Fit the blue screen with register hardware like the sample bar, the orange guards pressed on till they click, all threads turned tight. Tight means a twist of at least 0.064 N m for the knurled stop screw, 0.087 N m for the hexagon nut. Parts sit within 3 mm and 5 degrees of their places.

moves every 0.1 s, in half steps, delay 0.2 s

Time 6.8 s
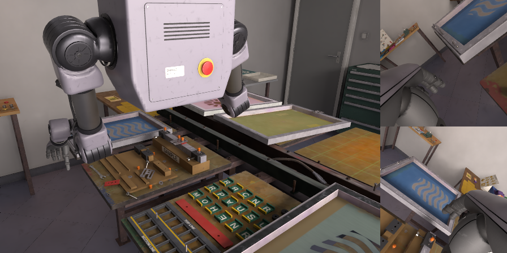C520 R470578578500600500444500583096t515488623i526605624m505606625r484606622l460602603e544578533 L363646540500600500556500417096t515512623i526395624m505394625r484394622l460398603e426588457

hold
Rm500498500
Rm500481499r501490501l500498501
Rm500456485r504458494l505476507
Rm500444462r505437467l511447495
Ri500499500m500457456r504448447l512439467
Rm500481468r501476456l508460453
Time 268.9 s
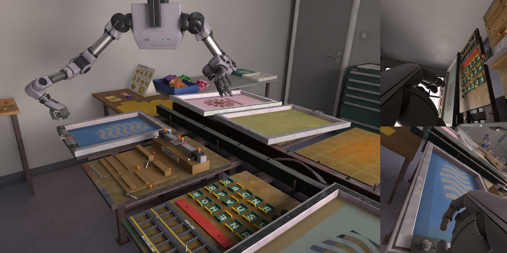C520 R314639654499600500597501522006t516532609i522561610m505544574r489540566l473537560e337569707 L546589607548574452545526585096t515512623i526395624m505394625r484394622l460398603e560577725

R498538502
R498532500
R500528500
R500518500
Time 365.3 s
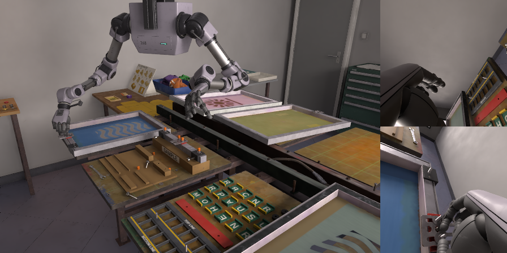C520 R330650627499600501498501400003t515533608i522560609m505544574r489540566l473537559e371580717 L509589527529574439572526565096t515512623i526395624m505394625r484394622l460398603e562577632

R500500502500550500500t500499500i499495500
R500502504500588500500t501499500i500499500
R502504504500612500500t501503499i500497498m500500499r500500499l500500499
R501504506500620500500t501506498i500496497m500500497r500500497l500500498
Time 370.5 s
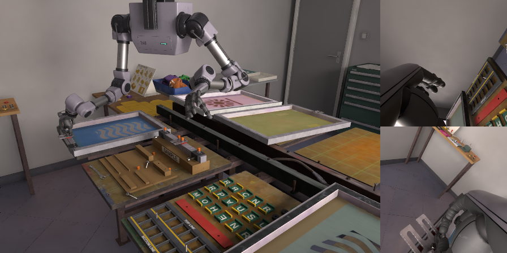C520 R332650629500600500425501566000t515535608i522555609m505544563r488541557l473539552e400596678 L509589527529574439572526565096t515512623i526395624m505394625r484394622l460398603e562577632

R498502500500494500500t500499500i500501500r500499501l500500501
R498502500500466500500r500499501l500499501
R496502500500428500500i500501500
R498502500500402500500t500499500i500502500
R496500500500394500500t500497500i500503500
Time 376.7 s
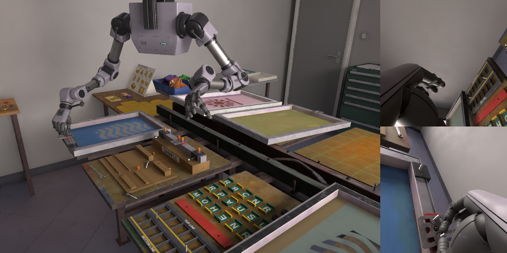C520 R330650627500600501480501402000t516535608i522555610m505543574r489540566l473538559e375582718 L509589527529574439572526565096t515512623i526395624m505394625r484394622l460398603e562577632

R503502506500618502500t501506498i500497498r500500497
R502502504502620502500t501506498m500500497l500500497
R504502504502622502500t501506498i499494498m500500497r500500497
R504502502502622502500t501507497i499494497m500500497r500500497l500500498
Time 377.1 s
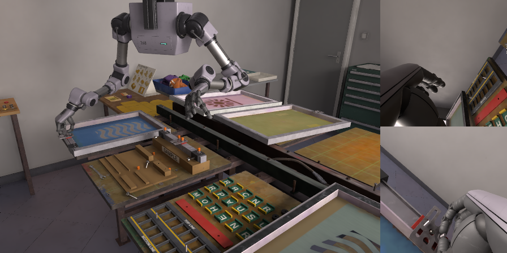C520 R330650628501600500417501444000t515535608i522556609m505543571r489540564l473538558e392590712 L509589527529574439572526565096t515512623i526395624m505394625r484394622l460398603e562577632

R504502502502622500500t502508497i500493496m500500497l500500498
R504502502502620500500m500500497r500500497l500500498
R504502502502614500500t502509496i499492495m500500497l500500498
R504502502502580500500
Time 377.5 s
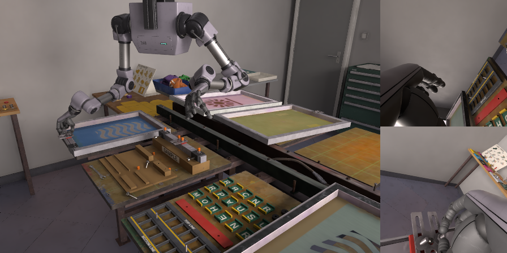C520 R331650629501600500403501526000t514535608i522555609m505544568r489540561l473538555e402596692 L509589527529574439572526565096t515512623i526395624m505394625r484394622l460398603e562577632

R502502502502536500500m500500497r500501498l500501498
hold
hold
R500502500502496500500t503507497i500494497m500501499r500501499l500501499
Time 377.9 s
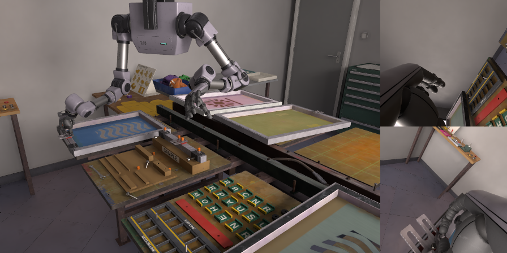C520 R332650629500600499425501566000t514535608i522555609m505544565r488541558l473538553e400596678 L509589527529574439572526565096t515512623i526395624m505394625r484394622l460398603e562577632

R498502500502486500500t501503499i500498499m500501500r500501500l500500499
R496502500500450500500t500499500i500501500m500500501r500500501l500500501
R496502500498412498500r500499501l500499501
R496502500500390500500t500499500
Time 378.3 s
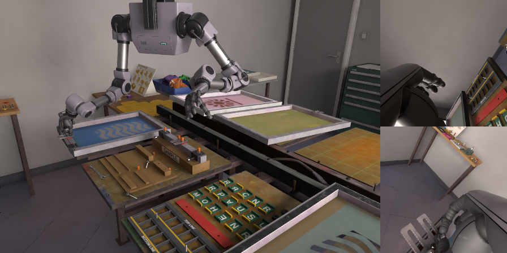C520 R331650629500600500420500561000t514535608i522555609m505544563r488542557l473539552e400596678 L509589527529574439572526565096t515512623i526395624m505394625r484394622l460398603e562577632

R496500500500388502500t500498500i500502500
R496498498498386500500t500497500i500502500
R496498498498386500500i500502500
R496498496498384500500t500499500
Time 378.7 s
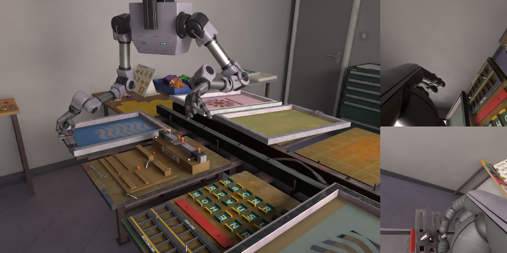C520 R331650629501600501400501490002t514533608i522557609m505544564r488541558l473538553e402595695 L509589527529574439572526565096t515512623i526395624m505394625r484394622l460398603e563577632

R498498496498390500500t501501500i500502500m500499505r500499504l500500503
R498496498496428500500m500500506r500499506l500499505
R500496498m500500506r500499506
R502498498498494500500m500500505r500500504l500500504
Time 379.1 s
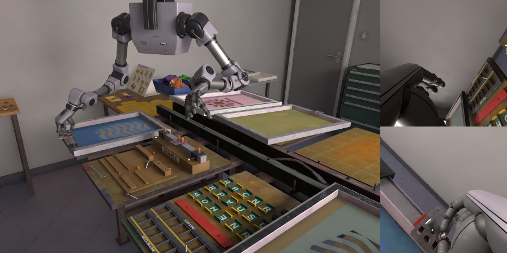C520 R330650628500600502435501424004t514532608i522559609m505543567r489540560l473538554e391589712 L509589527529574439572526565096t515512623i526395624m505394625r484394622l460398603e563577632

R502500498t501500500m500500504
Rr500500502
R500500500t501502500i500499500
Rt500505500i499495500r500500501
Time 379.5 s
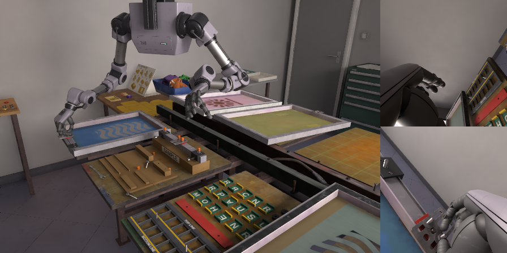C520 R330650628500600501439501420004t515533608i522560609m505543573r489540565l473538559e388588715 L509589527529574439572526565096t515512623i526395624m505394625r484394622l460398603e563577632

hold
R500500500500504500500t500499500i500495500
R498500500500514500500
R500502500500550500500t501502498i500498498r500500499
R502502504500586500500t501505498i500497498m500500498r500500498l500500498
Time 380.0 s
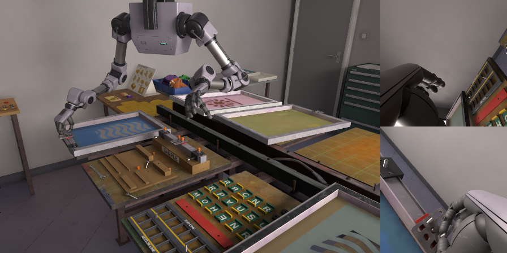C520 R330650628500600501439500421000t515535609i522556610m505543574r489540566l473538559e388588715 L509589527529574439572526565096t515512623i526395624m505394625r484394622l460398603e562577632

R506502503500610500500i500497498m500500497r500500497
R504502502500616500500t501505499i500496498m500500497r500500497l500500497
R504502502502616500500t501505498i500495497m500500497r500500497
R506502503502614500500t501506498i500494497m500500497r500500497l500500498
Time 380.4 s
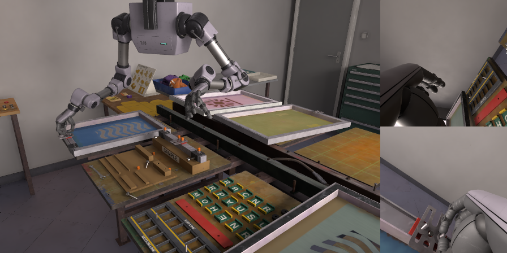C520 R330650629501600500408501461000t515535608i522555609m505543572r489540564l473538558e398593706 L509589527529574439572526565096t515512623i526395624m505394625r484394622l460398603e562577632

R506502501502612500500t501507497m500500497r500500497l500500498
R506502501502606500500
R504500500502570500500t501508497i499493496m500500497r500501498l500500498
R502500500502530500500
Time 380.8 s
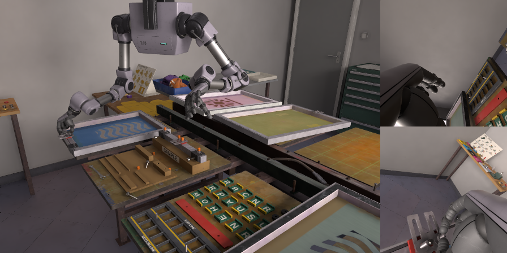C520 R331650629501600499408501539000t515535608i522555609m505544569r489540561l473538555e402596686 L509589527529574439572526565096t515512623i526395624m505394625r484394622l460398603e562577632

Rt502509496i499492495m500500497r500501498l500501498
hold
Rm500501498r500501498l500501498
hold
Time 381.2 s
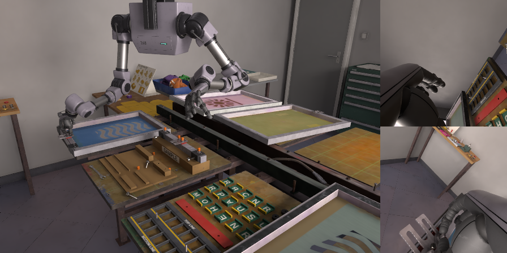C520 R332650629501600500425501566000t515535608i522555609m505544566r488541558l473538553e400596678 L509589527529574439572526565096t515512623i526395624m505394625r484394622l460398603e562577632

R500502502
Rm500501499r500501499l500501499
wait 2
R500504500500496500500t501504498i500496498
R498504500500488500500t500501500i500499500l500499500
R498502500500454500500t500499500i500501500m500499501
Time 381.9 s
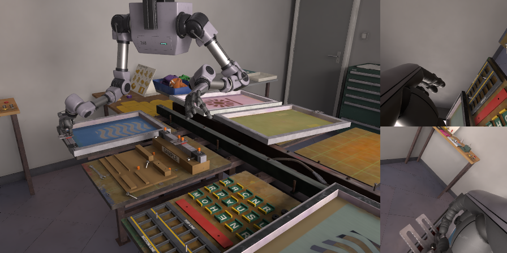C520 R332650629501600500425501566000t515535608i522555609m505545563r488543556l472540551e400595678 L509589527529574439572526565096t515512623i526395624m505394625r484394622l460398603e562577632

R496502500500418500500
R498502500500398500500t500498500i500502500
R496502500498394500500t500498500i500502500
R496500498498392500500t500497500i500503500
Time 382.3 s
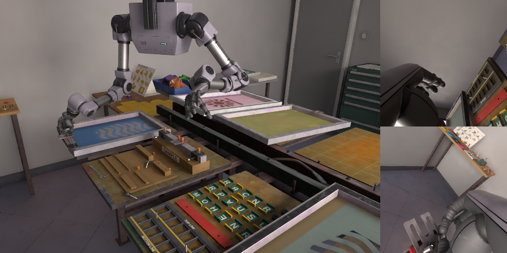C520 R331650629501600501409501541001t515534608i522556609m505545564r488543556l473539551e402596685 L509589527529574439572526565096t515512623i526395624m505394625r484394622l460398603e562577632

R496498498498392502500t500498500
R498498496498394502500i500501500
R498498496498392500500t500501500i500501500m500499504r500498504l500499504
R498498496498394500500m500500506r500499505
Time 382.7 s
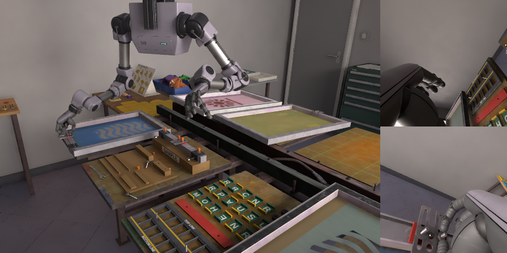C520 R331651629501600502405501469005t515532608i522559609m505544564r488543556l473539551e399593703 L509589527529574439572526565096t515512623i526395624m505394625r484394622l460398603e563577632

R498496496498392500500t501502500m500500506r500499505l500499505
R500496496498394498500t501501500m500500506r500499506l500500505
R500496496498398498500l500500504
R500496496496436498500m500500503r500499504
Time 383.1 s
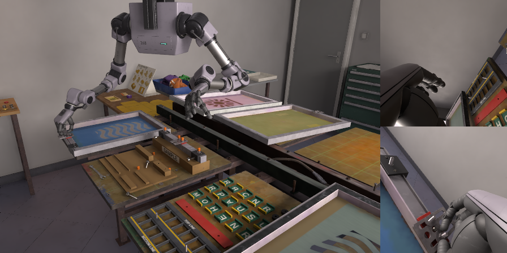C520 R330651628499600502452501412004t515533608i522559609m505544569r488541560l473538555e384586716 L509589527529574439572526565096t515512623i526395624m505394625r484394622l460398603e563577632

R502498498496472498500l500500501
R502500500m500500501l500500501
hold
R498498498t500501500i500499500
